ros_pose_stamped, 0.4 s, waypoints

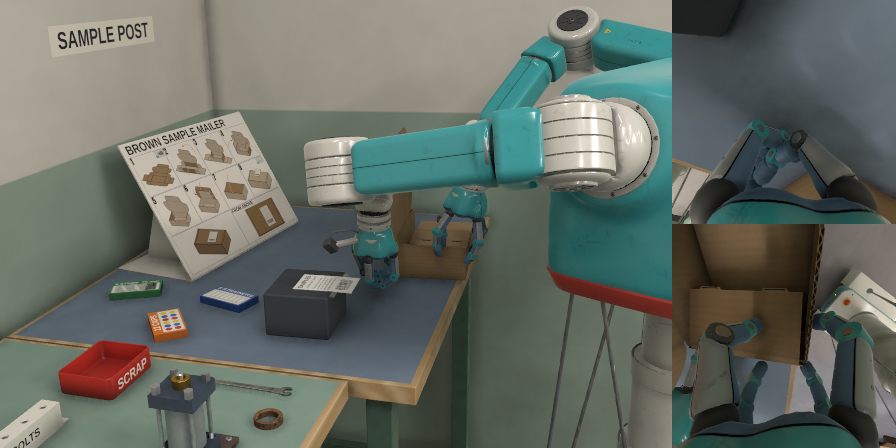R 433 -17 60, 18 13 -97, -96 25 -15, 62, tips 0 -39 124, 44 0 124, 0 37 123, -38 0 124. L 498 140 9, 4 -4 -100, 90 43 2, 0, tips 0 -25 78, -14 0 92, 0 1 107, -99 0 106. Base. Camera -409 1102 554, 69 -66 -30, -70 -71 -4
right_pose: {position: {x: 0.4331, y: -0.0174, z: 0.0597}, orientation: {x: -0.613, y: 0.782, z: -0.007, w: 0.112}}
right_gripper: {position: 0.0625}
right_thumb: {thumb_x: 0.0000, thumb_y: -0.0386, thumb_z: 0.1238}
right_index: {index_x: 0.0441, index_y: 0.0000, index_z: 0.1235}
right_middle: {middle_x: 0.0000, middle_y: 0.0373, middle_z: 0.1233}
right_ring: {ring_x: -0.0376, ring_y: 0.0000, ring_z: 0.1235}
left_pose: {position: {x: 0.4976, y: 0.1395, z: 0.0087}, orientation: {x: 0.536, y: 0.844, z: -0.004, w: 0.028}}
left_gripper: {position: 0.0000}
left_thumb: {thumb_x: 0.0000, thumb_y: -0.0247, thumb_z: 0.0777}
left_index: {index_x: -0.0138, index_y: 0.0000, index_z: 0.0919}
left_middle: {middle_x: 0.0000, middle_y: 0.0012, middle_z: 0.1074}
left_ring: {ring_x: -0.0989, ring_y: 0.0000, ring_z: 0.1059}
base: {forward: 0.0000, left: 0.0000, turn_left: 0.000}

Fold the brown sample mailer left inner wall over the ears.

right_pose: {position: {x: 0.4273, y: -0.0178, z: 0.0401}, orientation: {x: -0.614, y: 0.787, z: 0.001, w: 0.052}}
right_gripper: {position: 0.0362}
right_thumb: {thumb_x: 0.0000, thumb_y: -0.0324, thumb_z: 0.1231}
right_index: {index_x: 0.0446, index_y: 0.0000, index_z: 0.1227}
right_middle: {middle_x: 0.0000, middle_y: 0.0177, middle_z: 0.1232}
right_ring: {ring_x: -0.0169, ring_y: 0.0000, ring_z: 0.1235}
left_pose: {position: {x: 0.4972, y: 0.1394, z: 0.0080}, orientation: {x: 0.539, y: 0.842, z: -0.003, w: 0.027}}
left_thumb: {thumb_x: 0.0000, thumb_y: -0.0234, thumb_z: 0.0853}
left_index: {index_x: -0.0176, index_y: 0.0000, index_z: 0.0809}
left_middle: {middle_x: 0.0000, middle_y: 0.0124, middle_z: 0.0951}
left_ring: {ring_x: -0.1005, ring_y: 0.0000, ring_z: 0.1041}
